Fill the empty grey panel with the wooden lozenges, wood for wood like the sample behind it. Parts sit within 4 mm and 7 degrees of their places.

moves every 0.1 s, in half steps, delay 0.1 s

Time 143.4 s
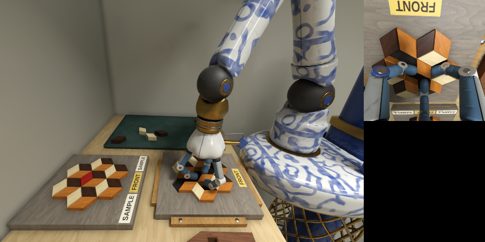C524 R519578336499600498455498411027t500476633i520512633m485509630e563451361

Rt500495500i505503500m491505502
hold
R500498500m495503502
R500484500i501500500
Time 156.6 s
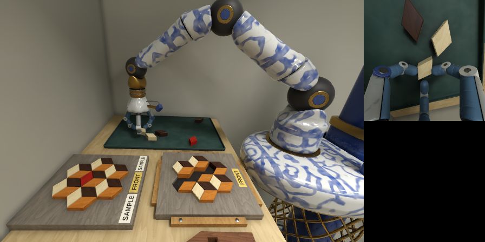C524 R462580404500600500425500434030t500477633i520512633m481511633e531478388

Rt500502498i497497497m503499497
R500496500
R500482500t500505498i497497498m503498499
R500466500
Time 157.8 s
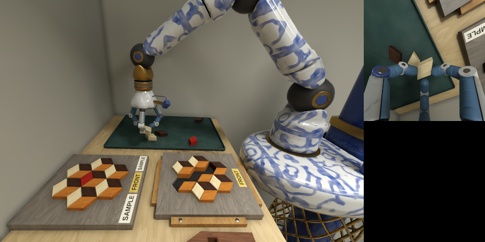C524 R474570384499600500415499448026t500477632i519512632m486509630e541465378

R564500387500530497500i498494498
R565500385498530499500
R565502385498530499500
R563504388498528499500
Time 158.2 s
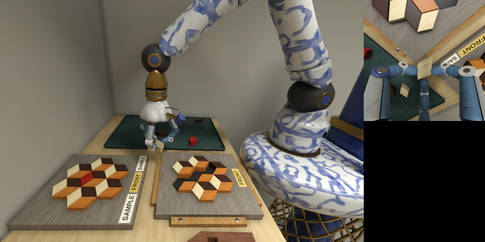C524 R488570359500600500405500469026t500477632i520512633m486509630e551457366

R557508399498526499500
R549510411498522499500
R535510438498516499500
R519508464500510500500
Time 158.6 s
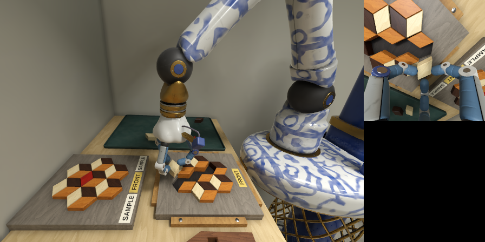C524 R500572339500600500401500486026t500477632i520512633m486509630e558455356

R510504485
hold
R500500500498500499500
hold
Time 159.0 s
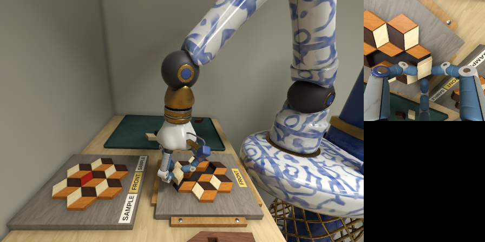C524 R502572335500600500401500490026t500477632i520512633m486509630e559455354

hold
R501504498500508500500
R503508497503514500500
R503512497503510500500
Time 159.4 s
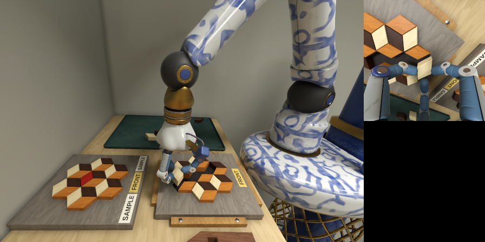C524 R502573335500600500400500495026t500477632i520512633m486509630e558455353

R502514501
R502512501
R503512500
R503514500
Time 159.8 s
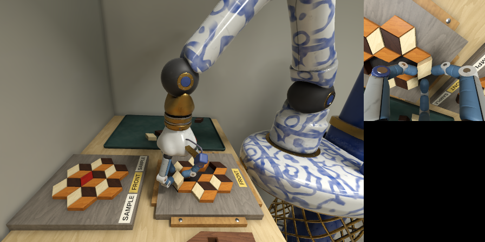C524 R502576335500600501400500496026t500477632i520512633m486509630e557456352

R500514500
R500510500
R500506500
hold
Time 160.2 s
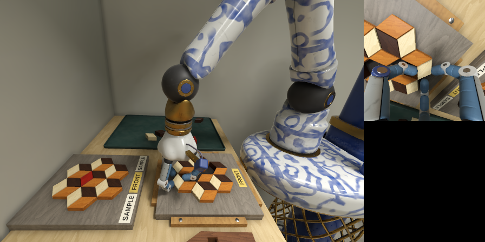C524 R503579335500600501400500496026t500477632i520512633m486509630e556457351

hold
Rt500502499i497496498
Rt500501499i499499499
Rt500499500i501500500
Ri501501500m499501500
Rt500498500i502501500m498501500
Rt500497500i503502500m497502500
Rt500494500i505503500m493504501
Rt500496500i504502500m492504502
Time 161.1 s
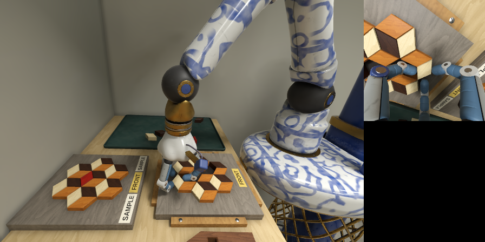C524 R503579335500600501400500496030t500475632i522513633m484510630e555457351

Rm493504502
hold
R500496500m497501501
R500484500
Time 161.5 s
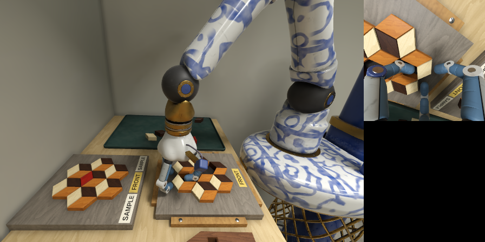C524 R503579335500600501400500496042t500470632i526515633m476514632e555457351

R502470504
R505464519
R510466542500498500500m500501500
R517476574500494500500
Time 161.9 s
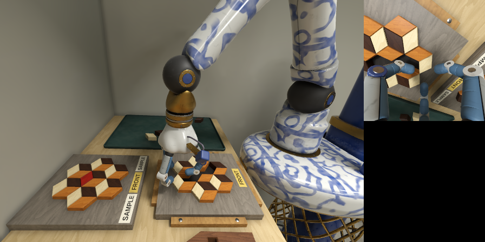C524 R503573337500600501400500496043t500470632i526515633m475514632e559455354

R524488597500492500500
R529496614501492498500
R531500626501492498500
R531500629501490498500
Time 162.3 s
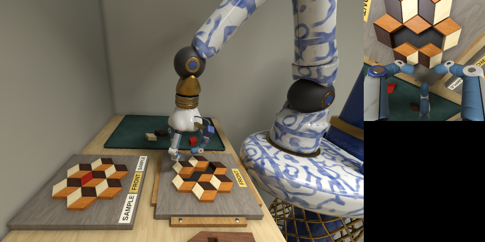C524 R508570357500600500400500491043t500470632i526515633m475515632e565450363

R531500629501490498500
R531500626501490498500
R533500627501490498500
R531500629501492498500
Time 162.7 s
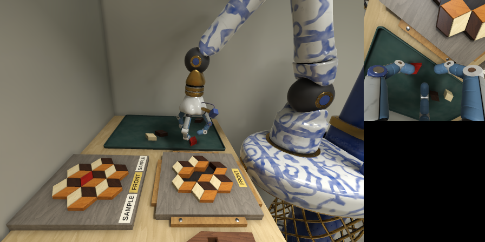C524 R515570385500600500401500484043t500470632i526515633m475515632e568448374

R531500629501492498500
R531504629503490500500e487508538
R531510626503490500500e479514542
R527516615500492500500
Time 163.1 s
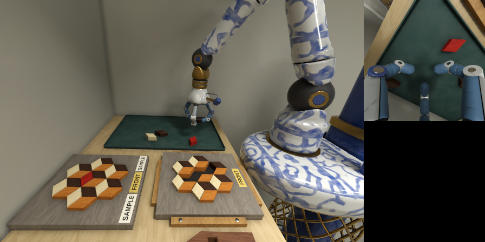C524 R522571413500600499403500477043t500470632i526515633m475515632e568448383

R524520600500494500500
R517518571503494500500
R510514542
R503508518
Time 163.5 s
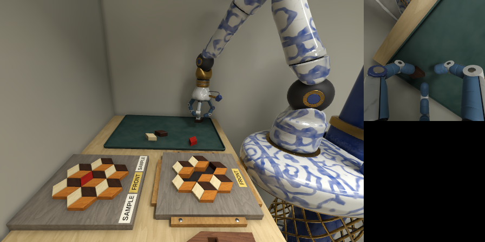C524 R527575435500600499404500471043t500470632i526515633m475515632e563453394

R501502506
hold
hold
hold
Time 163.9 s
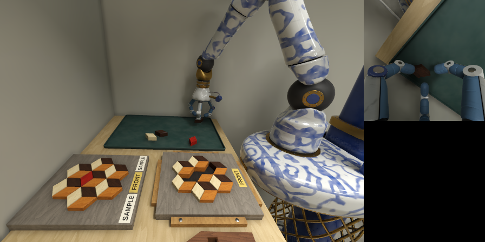C524 R528575436500600500404500471043t500470632i526515633m475515632e563453394

hold
hold
R498498499
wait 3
R499512502
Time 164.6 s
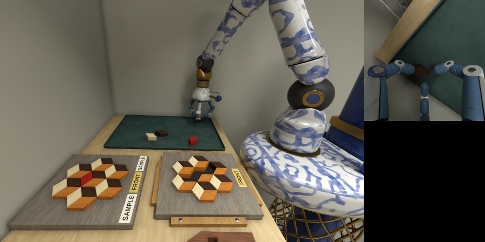C524 R527575436500600500404500471043t500470632i526515633m475515632e563453394

R497524503500498500500
R497526503
R500520500
R501512498
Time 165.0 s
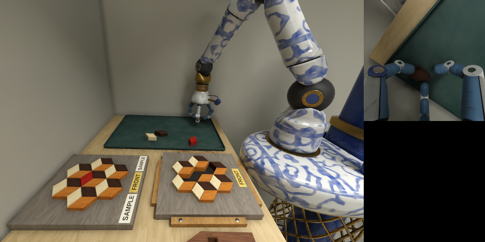C524 R527580437500600500405500470043t500470632i526515633m475515632e560455397

hold
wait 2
Rt500506500i495497500m504497500
hold
Rm504497500
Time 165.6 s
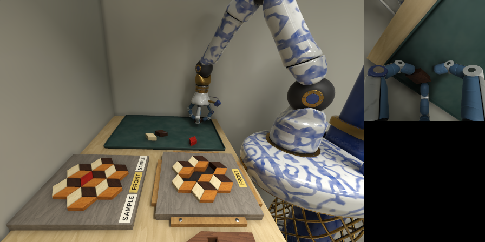C524 R527581437500600500405500470041t500472633i525514633m475515632e560455397

Rt500503500i495497500m504497500
Rt500498500i499499500m501500500
Rt500500499i497499498m503498498
Rt500502498i497498497m504497497
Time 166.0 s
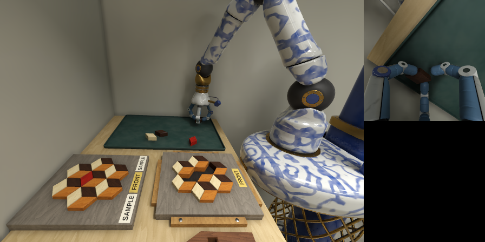C524 R527581437500600500405500470031t500475633i519511633m479512633e560455397

hold
R500490500t500504499i497498499m504497499
R500474500
R498462499i498499500
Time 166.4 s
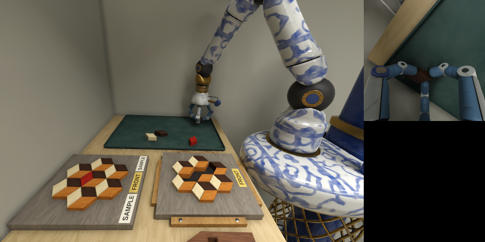C524 R527580437500600500405500470028t500476632i517509630m481512632e560455396

R498456496500502500500m503496498
R497460482498508499500m503495498
R493474458498514499500
R484486430500524500500
